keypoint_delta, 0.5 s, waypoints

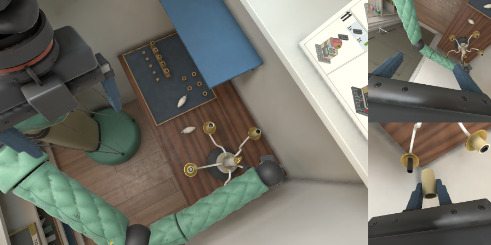R 392 877 18, 45 89 10, -15 -4 99, 28. L -145 283 67, -2 96 -29, 77 20 61, 110. Base. Camera 1215, 2 97 24, 100 -2 0

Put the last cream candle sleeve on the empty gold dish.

R544541454502496489510500481 L500500501499501499499500499 B500500500
